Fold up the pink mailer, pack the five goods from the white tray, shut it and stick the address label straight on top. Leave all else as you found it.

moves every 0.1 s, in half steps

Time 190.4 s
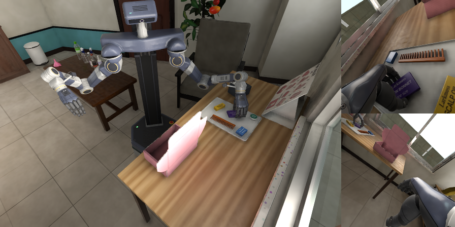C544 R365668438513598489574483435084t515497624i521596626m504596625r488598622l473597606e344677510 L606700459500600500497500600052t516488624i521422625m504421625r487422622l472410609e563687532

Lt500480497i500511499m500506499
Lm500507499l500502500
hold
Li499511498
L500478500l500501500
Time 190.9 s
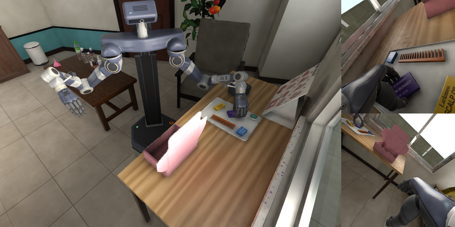C544 R365668438513598489574483435084t515497624i521596626m504596625r488598622l473597606e344677510 L606700459500600500497500600051t516487624i521422625m504422625r487422622l473413609e563687532

L500442500
L491424498500502500500
L474426495500504500500t499480497l500501500
L448440485500508500500
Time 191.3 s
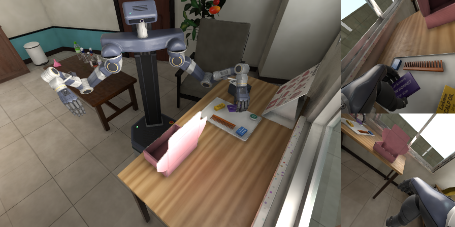C544 R365668438513598489574483435084t515497624i521596626m504596625r488598622l473597606e344677510 L602685458500600500499500600051t515488624i521422625m504422625r487423622l473414609e568682530

L421462473500512500500
L398476465500514500500e493508483
L389482463500514500500l500501500e492510479
L386484462500516500500e492508471
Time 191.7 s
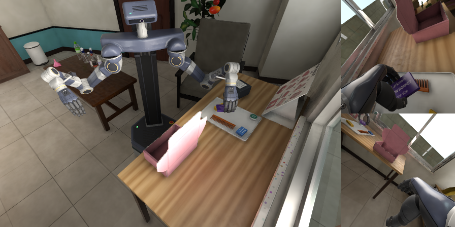C544 R364668438513598489574483435084t515497624i521596626m504596625r488598622l473597606e344677510 L580679450501600500510500600051t515488624i521422625m504422625r487422622l473415609e567683526

L385484462501516502500e493504465
L385484462501516502500e493500458
L385484462499516502500l500501500e494498454
L386484462498516501500e496494447
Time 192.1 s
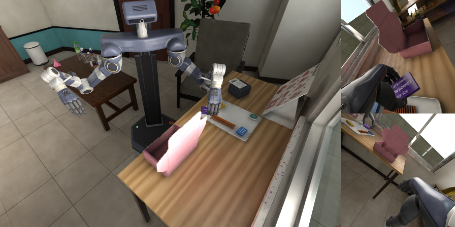C544 R364668438513598489574483435084t515497624i521596626m504596625r488598622l473597606e344677510 L554676441500600500522500598051t515488624i521422625m504422625r487422622l473416609e565683517

L386484462500516500500e495488441
L390484459501516502500e493482436
L397486453499518502500e490478432
L406490442498520501500
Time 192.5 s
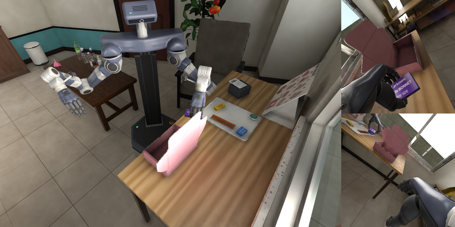C544 R364668438513598489574483435084t515497624i521596626m504596625r488598622l473597606e344677510 L530673431500600500535500594051t515488624i521422625m504422625r487422622l473417609e564679502

L420494430500520500500
L432498421500520500500
L440500412498522501500
L443500410498522501500
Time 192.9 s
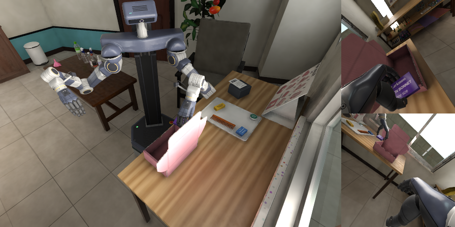C544 R364668437513598489574483435084t515497624i521596626m504596625r488598622l473597606e344677510 L514673412501600501550499587051t515488624i521422625m504422625r487422622l473417609e559672486

L443500410498522501500
L444500411498522501500t498480497r501503500l500501500
L446502411496522501500e455456439
L455516425496518501500e459468455
